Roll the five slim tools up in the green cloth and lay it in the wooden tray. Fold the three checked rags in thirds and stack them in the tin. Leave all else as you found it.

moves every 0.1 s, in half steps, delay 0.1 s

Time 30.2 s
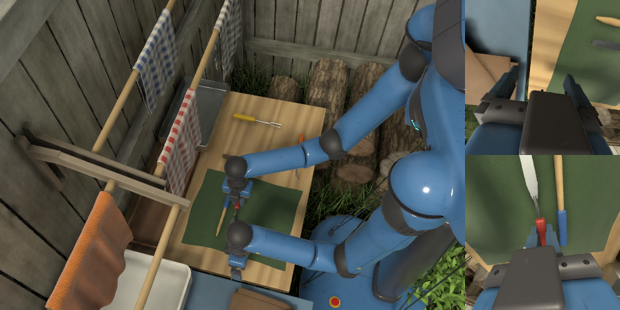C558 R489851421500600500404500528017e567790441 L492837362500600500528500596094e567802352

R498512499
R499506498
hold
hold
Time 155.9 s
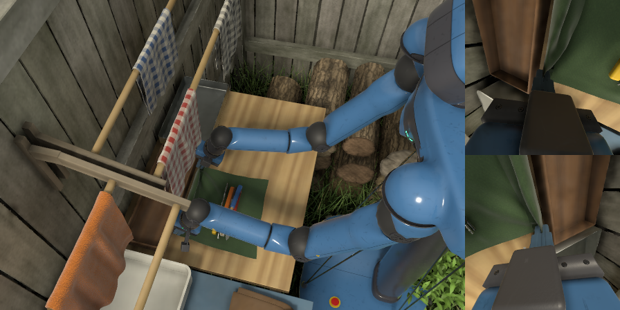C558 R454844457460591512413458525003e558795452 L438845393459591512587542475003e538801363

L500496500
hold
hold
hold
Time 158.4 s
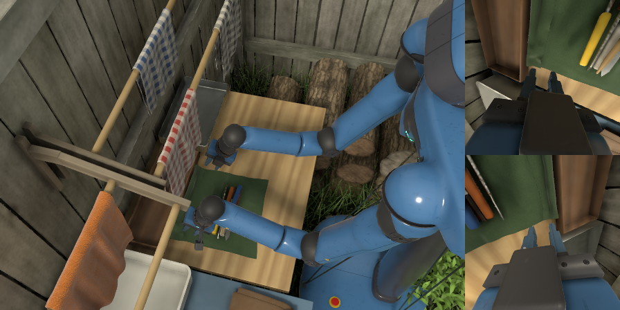C558 R468836452462592511412460525028e566801450 L452837391461592511588540475028e546805361

R572504469498500492500 L578504488498500492500
R575506470498502492500 L582506487498500492500
R574506468498500492500 L583506486498500492500
R572506469497500490500 L580506487497500490500
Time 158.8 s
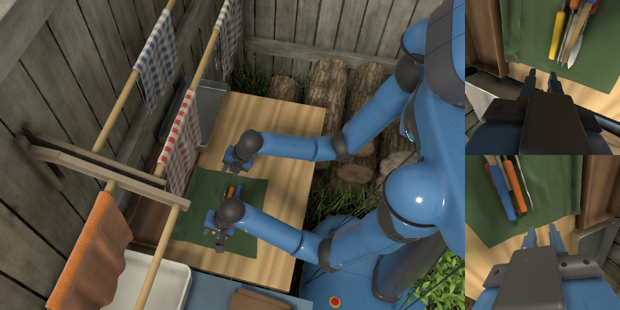C558 R484837445466594510410465526028e577807449 L469838388467594510590535474028e558810358

R568506470497500490500 L575506486497500490500
R561506474497500490500 L569508488497500490500
R554508478497500490500 L562508490497500490500
R542508481497500488500 L550508492497500490500
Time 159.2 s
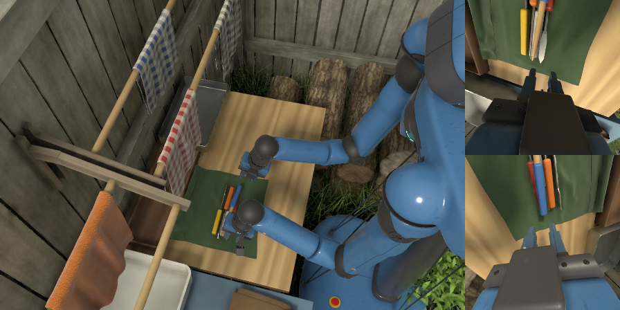C558 R498839439473596508408471527028e587810448 L485839385473596508592528474028e569813355

R533510484497500488500 L540510493497500488500
R524514489497500488500 L529516494496500487500
R517522493496500487500 L522522496496500487500
R515530496495500483500 L520528496496500485500
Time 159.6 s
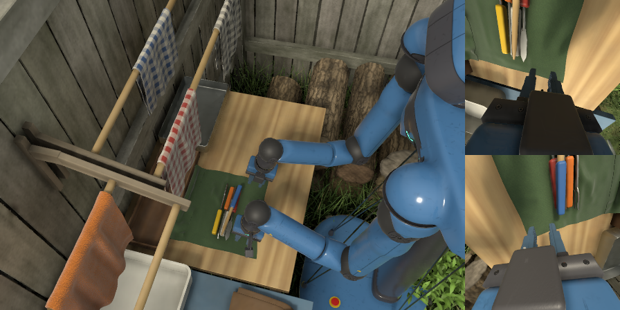C558 R505842436481598506406480527028e590811448 L493842383481598505594519473028e574814353

R513536494494500481500 L520534496494500481500
R513538494495500483500 L518536497494500481500
R512536497496500485500 L515534496496500485500
R510528497496500487500 L512528497497500488500
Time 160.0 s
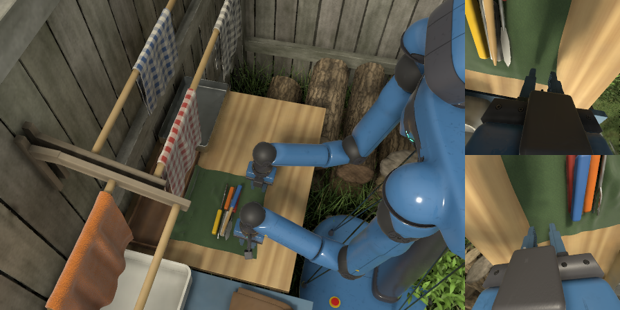C558 R508851435496600502404495528028e587810448 L498850383496600501596505473028e572813354

R506518498497500490500 L508518498497500490500
R502508499 L504508499
hold
hold
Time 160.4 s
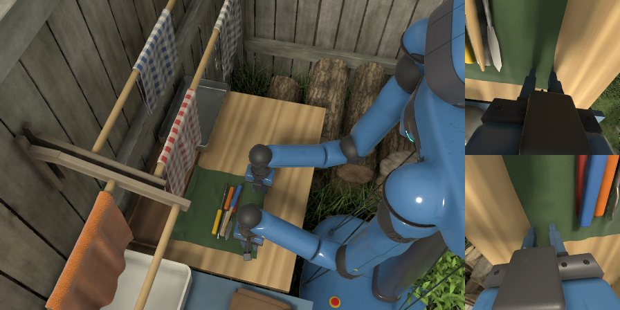C558 R509853434500600500404500528028e586810448 L499853382500600500596500473028e571813354

hold
R502500499 L500500500
R500502500 L500504500
R500504500 L500506500
R500506500 L500506500
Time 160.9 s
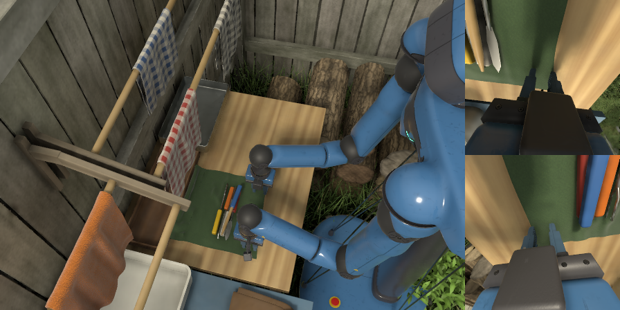C558 R509854434500600500404500528028e586810448 L499854382500600500596500473028e571813354

R500506500 L500506500
R500506500 L500508500
L500510500
hold
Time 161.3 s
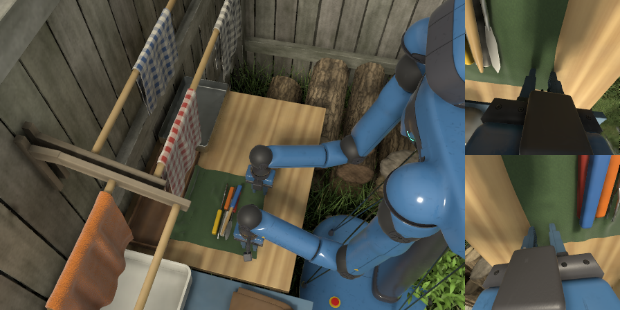C558 R509854434500600500404500528028e586810448 L499854382500600500596500473028e571813354

R498504501500500500495 L500510500500500500495
L498508501
R496506501500500500490 L496508501500500500490
R494506502 L494508502
R492504502500500500490 L492506502500500500490
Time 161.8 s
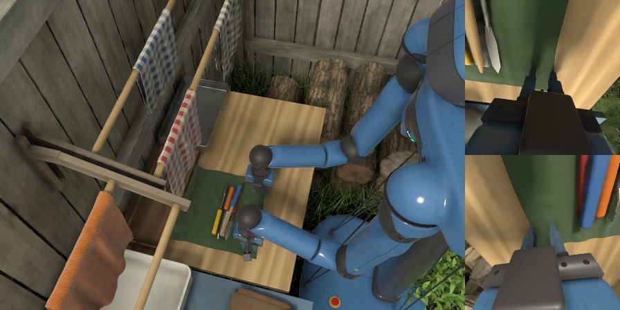C558 R509854434500600500404500528018e586810448 L498854382500600500596500472018e571813354

R492506502500500500495 L492506502500500500495
R492506502500500500491 L492506502501500502491
R492506502 L492508502
R492506502500500500491 L492508502500500500491
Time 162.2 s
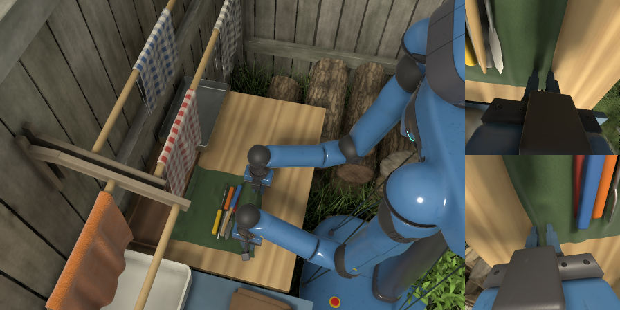C558 R507854435500600500404500528018e585809448 L497854383500600500596500472018e570813355

R493506504500500500495 L492508502
R493506504 L494506500500500500495
R492506502500500500495 L494506500
R494506502500500500495 L494508502
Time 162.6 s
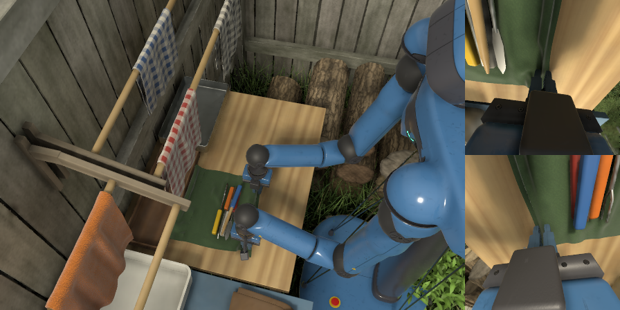C558 R506854435500600500404500528006e584809448 L496854383500600500596500472009e569813355

hold
hold
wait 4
R501502502501500502500 L500502500
R501496502 L500498500501500502500
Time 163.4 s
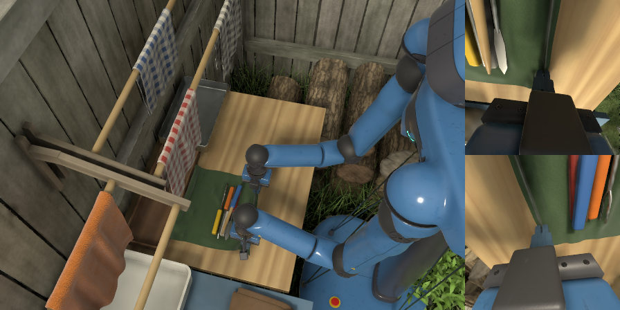C558 R506854435500600500404500528002e584809448 L496854383500600500596500472002e569813355

R502492501501500504500 L502492499503500503500
R506488500502500506500 L505488496504500505500
R514490498504500505500 L511490495502500506500
R518494497504500505500 L513494496502500506500
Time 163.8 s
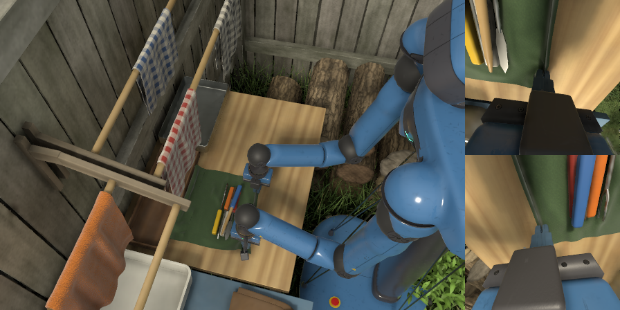C558 R506853435497600500404497528002e586810448 L496853383497600501596503473002e570813354

R523496493502500506500 L517496495502500506500
R529498492502500506500 L523498493502500506500
R533498491502500508500 L525498493500502508500
R535498490502500508500 L527498492500502508500
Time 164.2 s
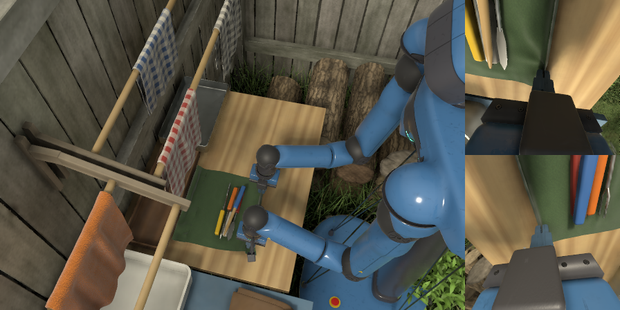C558 R512852433492600502404492527002e594812449 L501852382492600503596508473002e578814351

R533498492502500506500 L526498490502500506500
R529498494501500504500 L522498491501500504500
R521500494501500504500 L515498496501500504500
R513500496 L510500497
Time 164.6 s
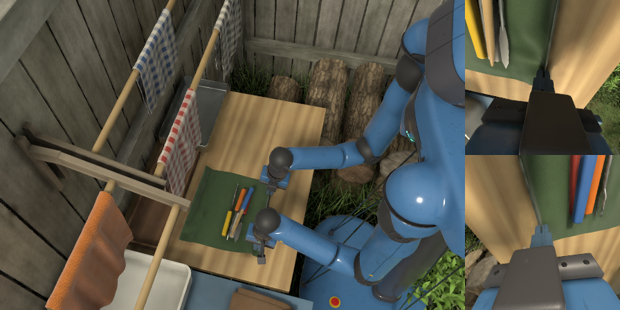C558 R518851432488599503405487527002e600813449 L506851380488599504595512472002e584814349

R506500498
L501500498
hold
hold
R496494501501500502500 L496492501501500502500
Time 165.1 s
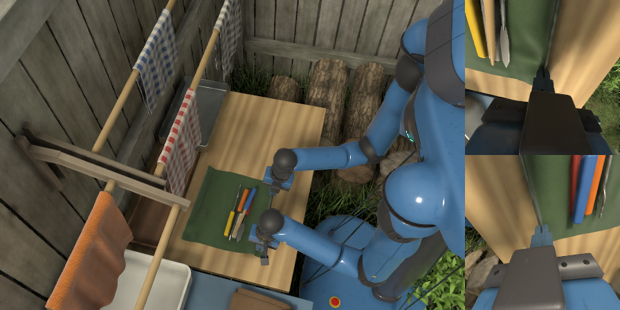C558 R520851431487599504405486527002e602813450 L507851380487599504595514472002e586814348

R492484502501500504500 L490482503501500504500
R487474506504500505500 L483474505502500506500
R481470508504500505500 L477468507500500506500
R477470507501500504500 L473466508500498506500
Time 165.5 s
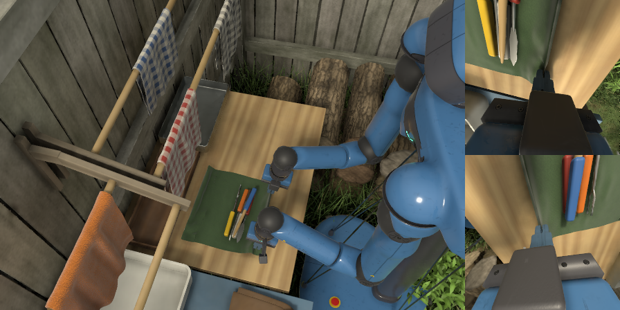C558 R517846432483598505405483527002e600813449 L503846381483598505595517472002e583814349

R473470508501502504500 L471468508
R471476508 L469474509
R469480509499500498500 L465478510499500498500
R465482510498500494500 L462482511499500496500
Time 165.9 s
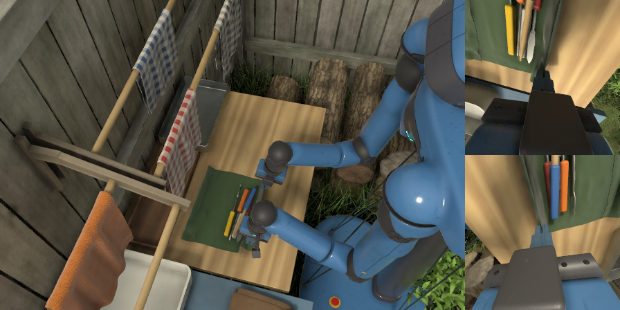C558 R512841433482598505406481528002e596812448 L498841383482598505595519473002e578814352

R462484511498500494500 L460484512498500494500
R464488511498500494500 L458488512498500492500
R464492511498500492500 L460492512498500492500
R466498512497500490500 L462500511497500490500
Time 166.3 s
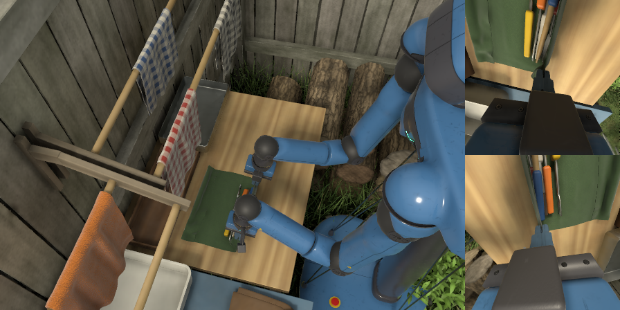C558 R504838436487599504405486528002e586810447 L489838385487599503595513473002e566812356

R467506509497500488500 L464508511497500488500
R467512509496500487500 L464514511496500487500
R465516510496500487500 L464518511496500487500
R470518511496500487500 L465520510496500487500
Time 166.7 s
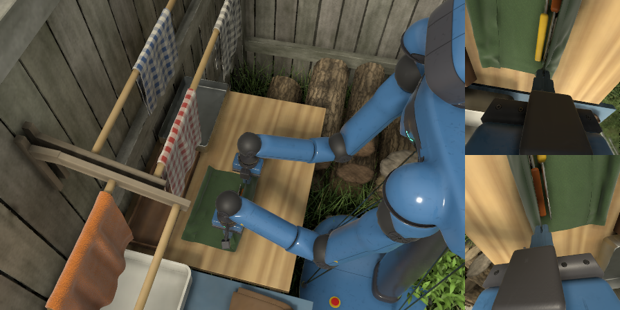C558 R495841438498600501404498528002e573804448 L479841388498600500596502473002e552808361

R474518510496500487500 L471520508496500487500
R481514506497500488500 L478516504497500490500
R488510503498500492500 L486510502498500494500
L494504502499500496500
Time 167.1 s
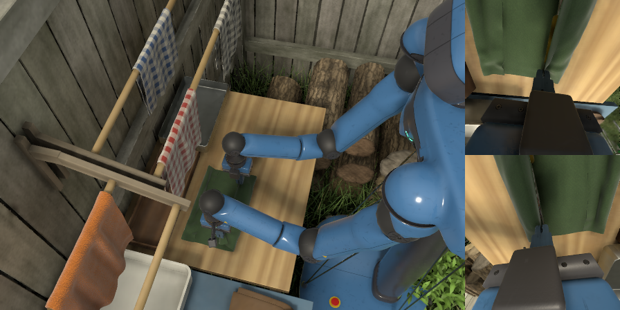C558 R491844439507600498404507528002e565800448 L474845389506600498596494473002e544804364

hold
hold
hold
R496504501 L498504501
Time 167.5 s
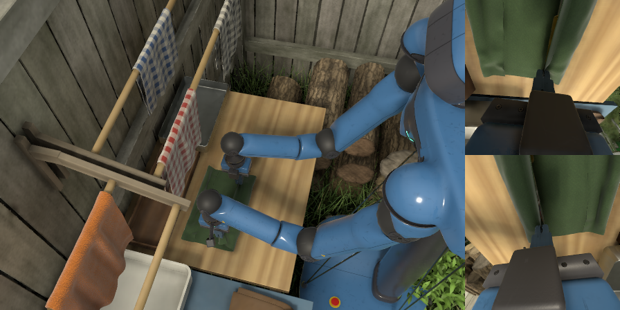C558 R491844439507600498404507528002e565800448 L474845390507600498596493473002e543804364

R492508502 L494508502
R490510503 L490510501
R488510503500500500510 L490510501500500500510
R489506505 L490508503
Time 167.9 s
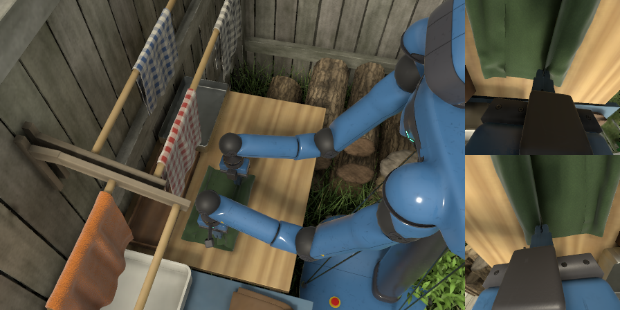C558 R489846440507600498404507528002e564799448 L472847390507600498596493473002e542803364

R491502505500500500522 L488504503501500502522
R490502503 L488502503
R488502503501500502523 L488500503500500500511
R487502504 L487502504
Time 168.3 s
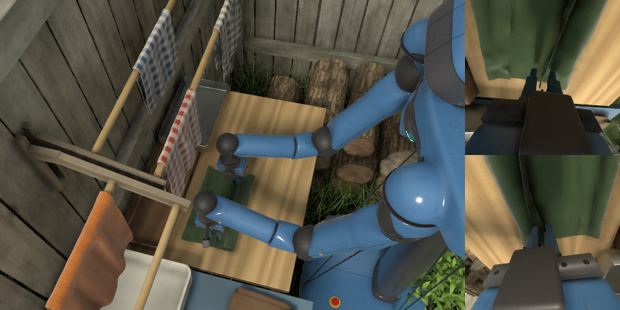C558 R487847441507600498404507528021e562798449 L470847391506600498596493473026e541802365

R485502504 L485502504
R481502506 L481502506
R479502506501500502503 L479502506501500502503
R477502507 L477502507501500504500
